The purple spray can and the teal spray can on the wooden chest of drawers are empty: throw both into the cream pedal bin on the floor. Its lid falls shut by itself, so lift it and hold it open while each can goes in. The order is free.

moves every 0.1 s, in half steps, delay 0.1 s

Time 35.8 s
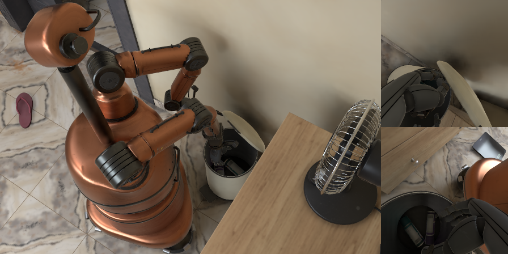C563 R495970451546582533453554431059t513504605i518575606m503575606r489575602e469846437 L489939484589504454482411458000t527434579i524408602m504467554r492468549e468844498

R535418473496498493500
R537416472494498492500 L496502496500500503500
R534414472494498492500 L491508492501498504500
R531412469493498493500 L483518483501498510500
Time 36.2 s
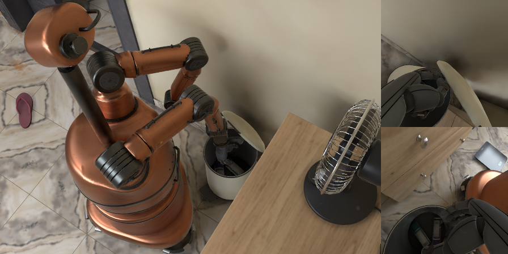C563 R503953445550580531457555428059t513504605i518575606m503575606r489575602e471829440 L489939484589505454483411458000t527434579i524407602m504467554r492468549e468844498

R525408466490496493500t500497500i500503500m500504500r500504500e492416503 L474528475502498516500
R518404465486494494500t500486498i500513499m500515499r500512500e487418501 L470536470502496518500
R513400465484494496500e486414494 L467542470502496518500
R513398462482494496500e487416487 L472548472503496520500
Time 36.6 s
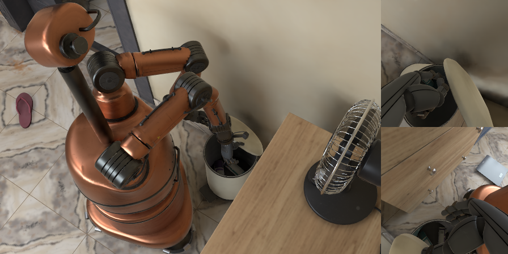C563 R509930437554580526463550422074t513497604i518583606m503583606r489582603e469806439 L483946479588516456495410456000t527434579i524407601m504467554r492468549e468849494

R513400462482494496500i499503499r500506499e487420482 L476552476503496520500
R511406463483496497500e484426479 L479554479502498521500
R510416467486496497500t500499500r500503500e484436479 L483554483500498520500
R507434476489496497500 L487552487502496518500i500501501
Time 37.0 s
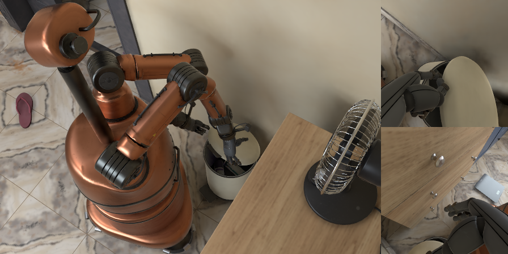C563 R511912430555581519467542416080t512490603i518589604m503589605r489589602e467793436 L478957474587528458507411455000t527434579i524407601m504467554r492468549e467853491

R506456486491496497500 L491548492503496520500
R503478491 L494544494502498518500e500514480
R501492496497500500500 L497538497502498516500
L497528500503498511500
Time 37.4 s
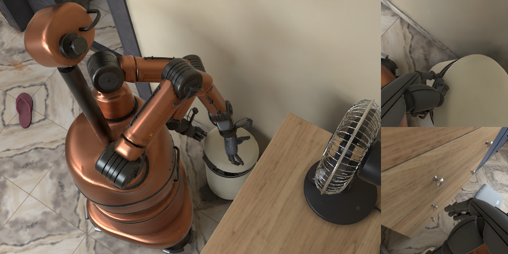C563 R512901426556582516470537412080t512489603i517589604m503589605r489590602e464785433 L476968472583540461520413455000t527434579i524407602m504467554r492468549e466858487

L496522501501498507500i501501500
L494520503
L496518504500500503500i501502500
L493516504i501503501
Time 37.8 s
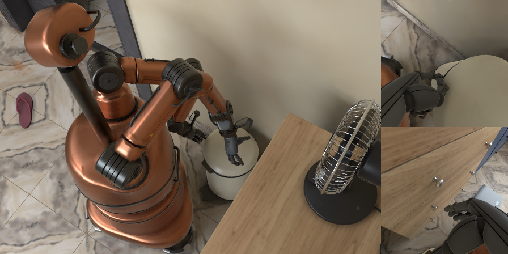C563 R513901426555582515470537412080t512489603i517589604m503589605r489590602e465785433 L475974472581545462526415454000t527434579i524406601m504467554r492468549e465860486

L490514504
L486504509i500501501
L480492514i499499500
L480466514e510476510
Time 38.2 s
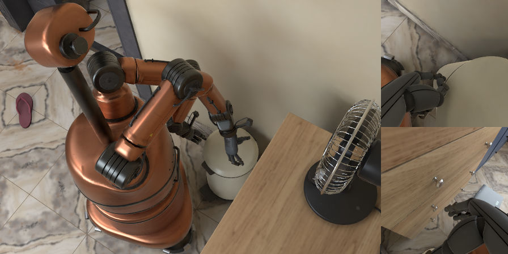C563 R513901426555582515470537412080t512489603i517589604m503589605r489590602e465785433 L473977473580546462527415454000t527434579i525409602m504467554r492468549e463863487

L484436510e523450508
L492414503e530430510
L496400501e530420510
L499398501e527414510
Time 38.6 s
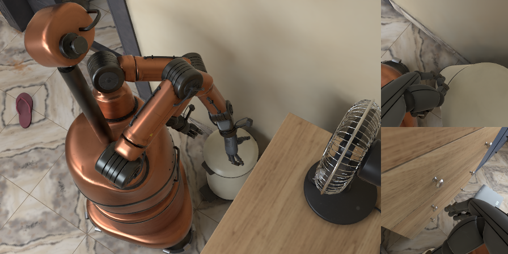C563 R513901426555582515470537412080t512489603i517589604m503589605r489590602e465785433 L470962476580546462527415454000t527434579i524408602m504467554r492468549e469849490

L500400500500500500500e521414507
L501420499e514428506
L500446497e507452504
L500470500e503474503
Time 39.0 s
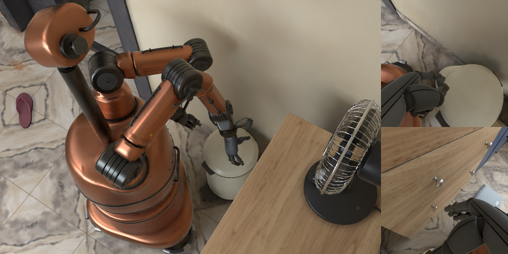C563 R513901426555582515470537412080t512489603i517589604m503589605r489590602e465785433 L469943476580547462528416454000t527434579i524408602m504467554r492468549e472833491

hold
L500498500
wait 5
Lt500502502
Lt499513513i498500501m500502510r500501504
